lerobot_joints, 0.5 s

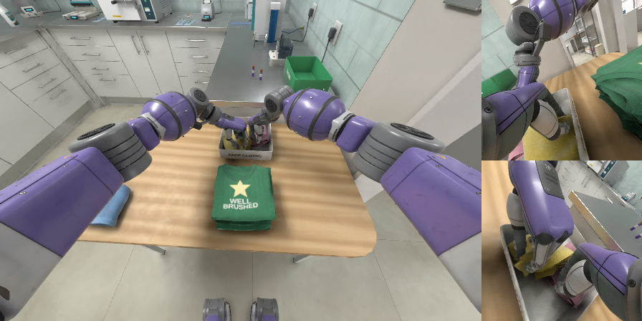R joints 94 20 -78 59 66 -57 10, 640 -66 841, -15 -8 -98, 85 50 -17, 0, tips 15 38 124, 16 56 126, 7 44 75, -10 40 66. L joints 93 12 -73 36 118 -68 -74, 592 1 858, -14 -22 -97, -10 97 -20, 2, tips 17 -36 123, 16 -61 125, 7 -45 63, -10 -43 56. Torso joints 435. Base. Head 0 52. Camera 160 0 1311, 62 0 -78, 0 -100 0
{"right_j1.pos": 94.1, "right_j2.pos": 19.6, "right_j3.pos": -77.8, "right_j4.pos": 59.2, "right_j5.pos": 66.0, "right_j6.pos": -56.9, "right_j7.pos": 9.7, "right_grip.pos": 0, "right_thumb_x.pos": 15.3, "right_thumb_y.pos": 38.0, "right_thumb_z.pos": 124.2, "right_index_x.pos": 16.2, "right_index_y.pos": 56.2, "right_index_z.pos": 126.0, "right_middle_x.pos": 6.6, "right_middle_y.pos": 43.7, "right_middle_z.pos": 74.7, "right_ring_x.pos": -10.3, "right_ring_y.pos": 40.1, "right_ring_z.pos": 66.3, "left_j1.pos": 93.2, "left_j2.pos": 12.0, "left_j3.pos": -73.2, "left_j4.pos": 36.0, "left_j5.pos": 118.1, "left_j6.pos": -68.4, "left_j7.pos": -74.2, "left_grip.pos": 2, "left_thumb_x.pos": 16.7, "left_thumb_y.pos": -35.9, "left_thumb_z.pos": 122.9, "left_index_x.pos": 15.5, "left_index_y.pos": -60.9, "left_index_z.pos": 124.8, "left_middle_x.pos": 6.6, "left_middle_y.pos": -44.8, "left_middle_z.pos": 62.6, "left_ring_x.pos": -10.0, "left_ring_y.pos": -42.8, "left_ring_z.pos": 55.8, "t1.pos": 434.8, "forward.pos": 0.0, "left.pos": 0.0, "turn_left.pos": 0.0, "pan.pos": -0.1, "tilt.pos": 51.7}

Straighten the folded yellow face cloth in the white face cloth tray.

{"right_j1.pos": 93.4, "right_j2.pos": 19.2, "right_j3.pos": -77.8, "right_j4.pos": 58.2, "right_j5.pos": 65.8, "right_j6.pos": -56.1, "right_j7.pos": 9.3, "right_grip.pos": 0, "right_thumb_x.pos": 15.3, "right_thumb_y.pos": 38.1, "right_thumb_z.pos": 124.2, "right_index_x.pos": 16.2, "right_index_y.pos": 55.5, "right_index_z.pos": 125.4, "right_middle_x.pos": 6.6, "right_middle_y.pos": 43.7, "right_middle_z.pos": 74.7, "right_ring_x.pos": -10.3, "right_ring_y.pos": 40.2, "right_ring_z.pos": 66.3, "left_j1.pos": 93.0, "left_j2.pos": 11.7, "left_j3.pos": -73.1, "left_j4.pos": 35.5, "left_j5.pos": 118.1, "left_j6.pos": -68.5, "left_j7.pos": -74.6, "left_grip.pos": 0, "left_thumb_x.pos": 16.5, "left_thumb_y.pos": -46.1, "left_thumb_z.pos": 119.9, "left_index_x.pos": 17.7, "left_index_y.pos": -47.7, "left_index_z.pos": 120.4, "left_middle_x.pos": 6.6, "left_middle_y.pos": -44.9, "left_middle_z.pos": 62.7, "left_ring_x.pos": -9.9, "left_ring_y.pos": -42.6, "left_ring_z.pos": 55.9, "t1.pos": 434.8, "forward.pos": 0.0, "left.pos": 0.1, "turn_left.pos": 0.0, "pan.pos": -0.1, "tilt.pos": 51.7}
